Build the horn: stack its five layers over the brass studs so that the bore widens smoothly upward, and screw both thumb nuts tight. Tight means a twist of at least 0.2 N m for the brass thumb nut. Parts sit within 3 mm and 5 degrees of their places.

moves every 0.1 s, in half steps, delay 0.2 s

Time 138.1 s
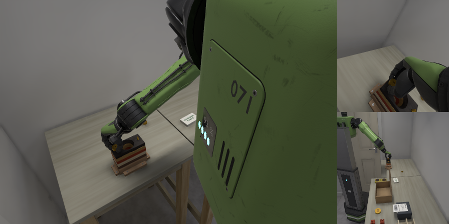C538 R448642377500600499428500570017t516532623i523563625m506565625r490543556e527569393

R499500504498576499500t501516495i499496499m500491497
R501500503501576498500
R499500504504576498500t501517495i499496499m499490497
R501500503504566498500t501509497i500498499m499495498
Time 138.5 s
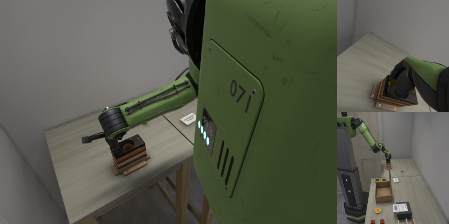C538 R448642378500600498479502598017t516532623i523563625m507565625r490543556e520583381

R502502501504550501500t500501500i501500500m500500499
R502502504504532501500t500499500i500501500m501501500
R502500504503516499500t500497500i500503500m500502500
Rt500497500i500504500m500503500
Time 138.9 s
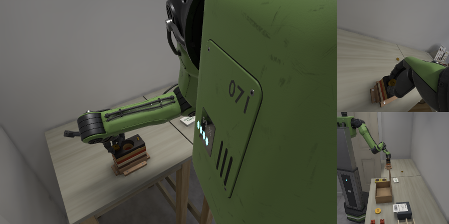C538 R447642378500600500523500597018t515531624i524563625m506566625r490543556e512588374

R499502502500502500500t500494500i500506500m500506500r500499502
R499500502500492500500t500493500i500506500r500499505
R500500500497474501500t500492501i500504501r500499505
R502500501496450499500i500503501r500499506
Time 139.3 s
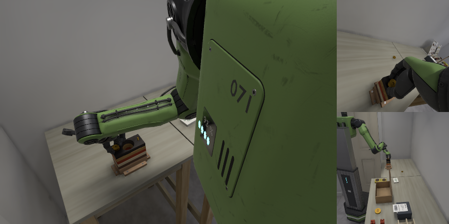C538 R448642378500600501528499596027t515527624i524568625m507570625r490542557e512588373

R500500500496428499500t500499501m500501501r500499505
R499502497497416501500t500501500i500502500r500499504
R501502496499412502500
R501502496501412503500
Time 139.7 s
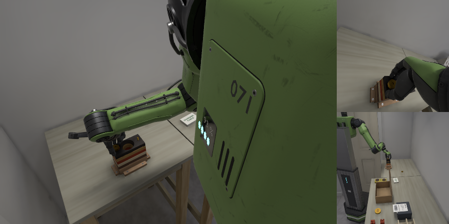C538 R448642378501600499485501599036t515520625i523572625m507572625r490541564e521581382

R501502496501414503500
R502502497502414501500
R501502498500412500500i500499500
R500502500498412499500t500503500m500498500
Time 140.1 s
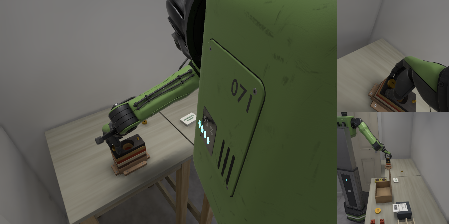C538 R448642378500600500427500569035t515522624i523573625m507572625r490540566e527564397

R501502503499412497500t500509498i500496499m500495498r500500499
R498502503499414497500t500516497i499493499m499492498r500500497
R496502502498414499500t500514497i499493499
R498500503499424504500t500512497i500494499m500495499r500500497
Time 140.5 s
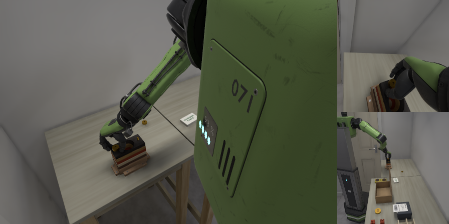C538 R448642378502600501400502508027t516527623i523570625m507568624r490540565e517543408

R498500503501442510500t498504499i501500500m501500500r500500497
R497500505501464510500t497508498i500499500m500497499
R497500505501484506500t497509497m500496498r500501497
Rt496512497i499495499m500493498
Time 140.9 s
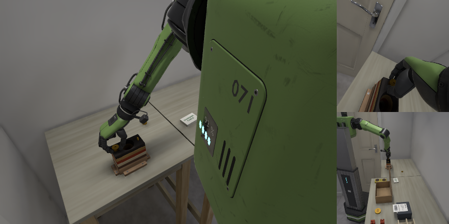C538 R449642377497600501409498458018t519532623i523565624m506565624r490540561e512538409

Rm500492498r500501497
Rt496512497
Rr500501498
hold
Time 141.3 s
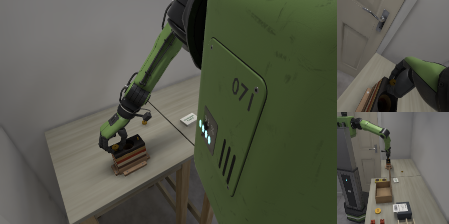C538 R449642378496600501411497454015t519533623i523562624m506565624r490542558e512538409

R494504506501510498500t495512496r500501499
R492504504499524494500
R492506504499544494500
R491504506501562496500
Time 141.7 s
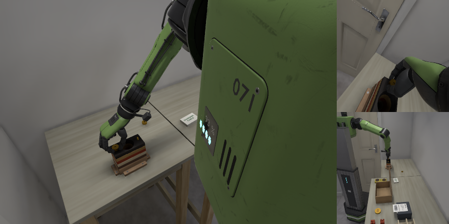C538 R449642377498600501409498458016t518532623i523562624m506565624r490543556e512538409

R494504508501574496500i501500500
R496504507500580500500t501516495i500499500m499491497
R498504506501580503500
R501504506501580503500
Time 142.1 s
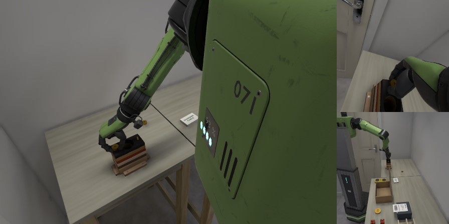C538 R448642377502600500400502502016t514531623i523561623m507565624r490543556e518545407

R499506504502580501500
R498506506500580500500t500514496i500497499m500489496
R498504506498580499500
R497504508499580497500
